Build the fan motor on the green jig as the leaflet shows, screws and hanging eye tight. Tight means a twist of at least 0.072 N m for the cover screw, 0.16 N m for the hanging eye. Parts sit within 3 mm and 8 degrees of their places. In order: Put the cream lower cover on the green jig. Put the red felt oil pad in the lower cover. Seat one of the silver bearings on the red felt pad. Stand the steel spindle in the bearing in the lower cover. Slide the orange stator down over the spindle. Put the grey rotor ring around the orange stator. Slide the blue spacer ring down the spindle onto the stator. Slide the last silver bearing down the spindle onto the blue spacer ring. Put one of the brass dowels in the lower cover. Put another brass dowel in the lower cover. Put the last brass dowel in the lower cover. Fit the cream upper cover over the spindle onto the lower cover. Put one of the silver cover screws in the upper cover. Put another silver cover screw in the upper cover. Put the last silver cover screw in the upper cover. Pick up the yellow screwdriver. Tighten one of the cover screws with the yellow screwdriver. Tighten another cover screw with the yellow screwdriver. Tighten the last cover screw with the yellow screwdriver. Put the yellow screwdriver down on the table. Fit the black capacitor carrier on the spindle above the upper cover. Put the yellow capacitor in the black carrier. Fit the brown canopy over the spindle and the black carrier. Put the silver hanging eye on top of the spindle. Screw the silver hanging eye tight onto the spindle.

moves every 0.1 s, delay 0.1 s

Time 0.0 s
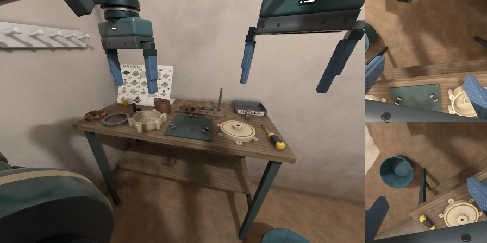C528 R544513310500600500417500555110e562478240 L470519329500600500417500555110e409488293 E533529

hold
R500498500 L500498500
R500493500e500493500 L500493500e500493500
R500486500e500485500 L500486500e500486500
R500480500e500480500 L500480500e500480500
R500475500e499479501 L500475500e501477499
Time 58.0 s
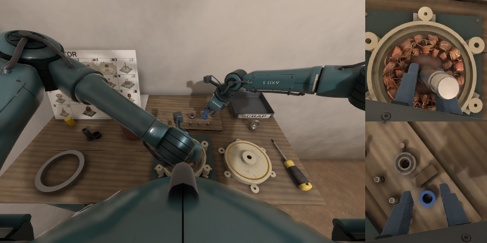C548 R524608361462591519546500589038e595532301 L503602306511589544598499478023e433525311 E500549

L500502501500500500510
L500502501500500500505
L500502499
hold
L500499499
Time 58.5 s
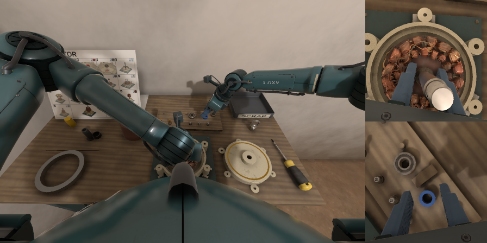C548 R524608361462591519546500589038e595532301 L503603306511589544598499478028e433525311 E500549

L500490499
L500478500e497483497
L500462500e492472495
L500449500e489467492
L499442500499500500500e486465489
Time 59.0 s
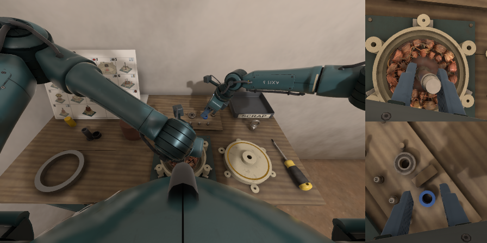C548 R524608361462591519546500589038e595532301 L503594306511589544598499478028e431519309 E500549

L497443499499501500500e483468487
L487456499500504499500e472478485
L474473499500508499500
L460494501500512500500
L452510505500514500500
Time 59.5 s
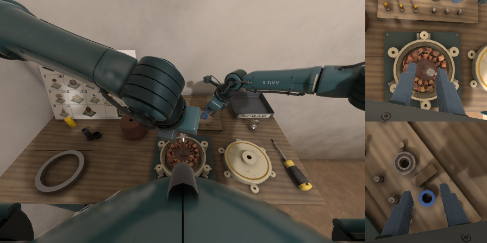C548 R524608361462591519546500589038e595532301 L495569306515589543595499470028e411507300 E500549

L449519512500515499500e428528462
L450520518500516499500e432529453
L448519516501516499500e438530443
L444517510501514499500e446529434
L442516500501514500500e456528428
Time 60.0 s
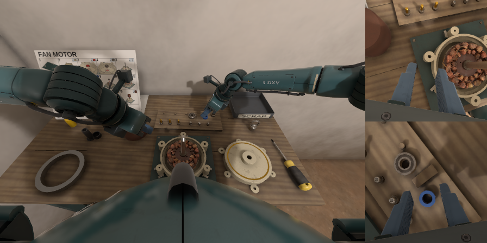C548 R524608361462591519546500589038e595532301 L468578313527588538583498445028e376523273 E500549

L443515492501514500500e465528423
L445516482500514499500
L447517475500515499500
L450518474501516499500
L451518477502516499500e504517434
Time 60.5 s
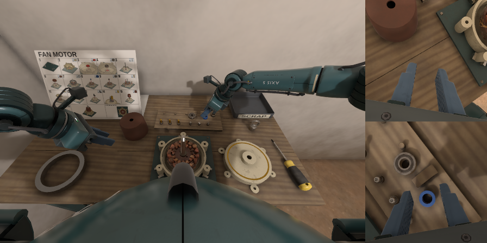C548 R524608361462591519546500589038e595532301 L439586306537588531567498426028e365536231 E500549

L448518484501517499500e506515449
L445518491501517500500e506510467
L443519495501517500500e504505482
L443520495502517500500e502501491
L448523496502515499500e500500501
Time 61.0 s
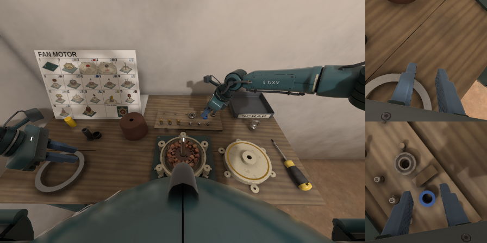C548 R524608361462590519546500589038e595532301 L413595300544587522545499411028e368540215 E500549

L458526497501512500500e498499508
L474526498501508501500e498499509
L489523498500504501500e498498508
L496513500e499499505
L499505500
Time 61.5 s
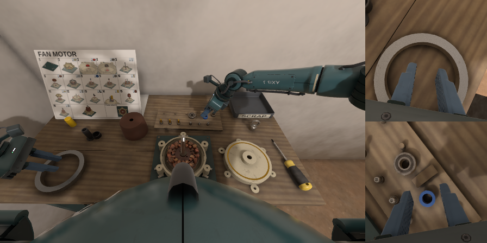C548 R524607361462591519546500589038e595532301 L394608299548587514528500404028e367540217 E500549

hold
hold
hold
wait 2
L500500501
hold
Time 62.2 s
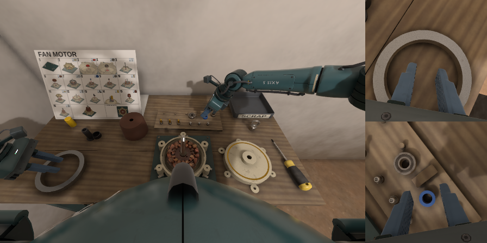C548 R524608361462591519546500589038e595532301 L394609299548587514528500404028e367540218 E500549

hold
hold
L500505500500500500540
L500510500500500500540
L500512500500500500540
L500511500500500500540
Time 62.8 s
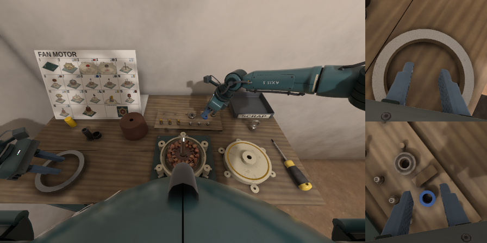C548 R524608361462591519546500589038e595532301 L394611299548587514528500404041e367540219 E500549

L500507500500500500540
L500502500500500500540
L500500500500500500540
L500500500500500500534
hold
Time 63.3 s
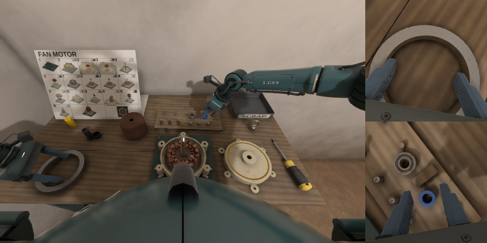C548 R524608361462591519546500589038e595532301 L394614299548587514528500404090e366539220 E500549

hold
hold
hold
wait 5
L501490501
L504479501
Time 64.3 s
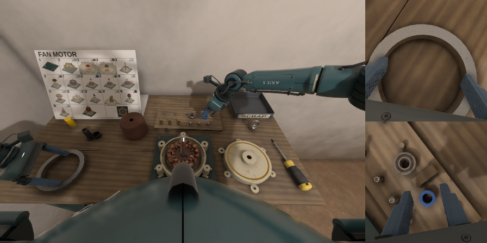C548 R524608361462591519546500589038e595532301 L394614299548587514528500404103e366539220 E500549

L517465502
L532459503e502504493
L546463504
L554471505
L558476504
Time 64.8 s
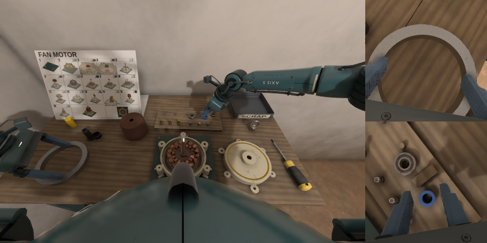C548 R524608361462591519546500589038e595532301 L406600300547587515529501404103e367540218 E500549

L558475504
L557475504500500500500
L558475505
L557475506
L557475505500500500500
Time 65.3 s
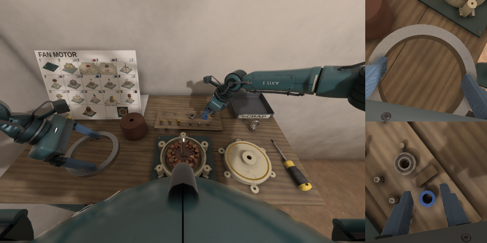C548 R524608361462591519546500589038e595532301 L437588302547587515528500404103e365536233 E500549

L558475505
L559475505e517474563
L558475506e526469563
L558475506e533468561
L558475507e540469557
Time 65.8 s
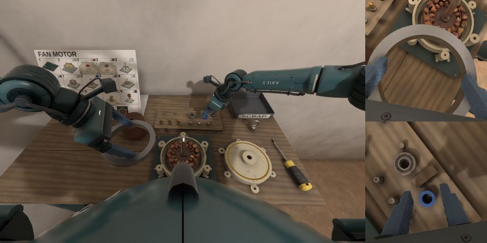C548 R524608361462591519546500589038e595532301 L471574304548587514528500404103e376520272 E500549

L558477507501500500500
L556482506
L552489506
L539506505
L524523504e526502519
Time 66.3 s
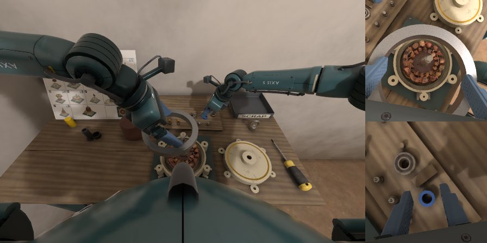C548 R524608361462591519546500589038e595532301 L498567305547587514528500404103e396510292 E500549

L510535503500499500500
L502537503
L498539502
L498538502
L498532502
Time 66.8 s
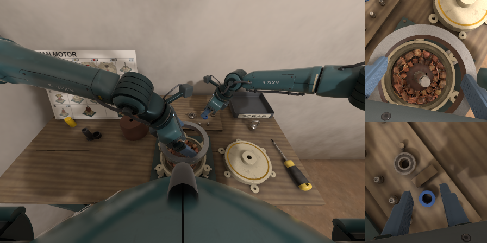C548 R524608361462591519546500589038e595532301 L505584306548587514528500404103e405517300 E500549

L498524501
L498512500e501505501
hold
L500497500501500500500
hold
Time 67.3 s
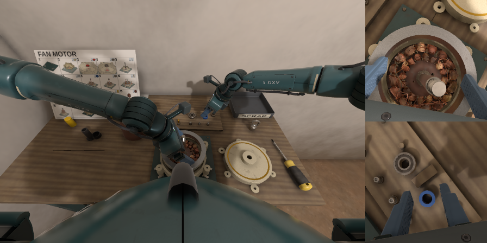C548 R524608361462591519546500589038e595532301 L505595306548587514528500404103e406523302 E500549

L499498500
hold
hold
L499503498
L499508496
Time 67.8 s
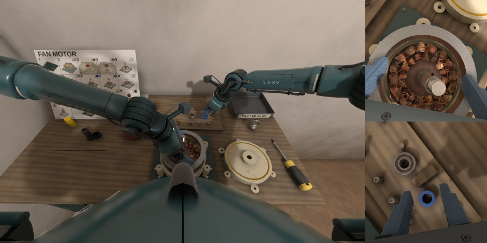C548 R524607361462591519546500589038e595532301 L504596306548587514528500404103e406524302 E500549

L499510496
L499508498
L499504500
hold
hold
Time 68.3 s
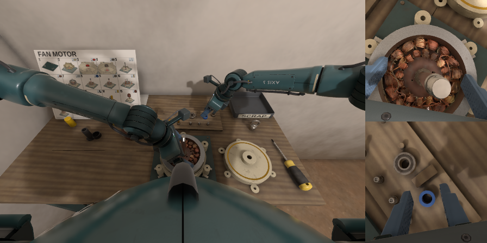C548 R524608361462591519546500589038e595532301 L504600305548587514528500404103e406527302 E500549

hold
L500498499500500500490
L500498499500500500490
L500498499500500500490
L499500500500500500495
hold
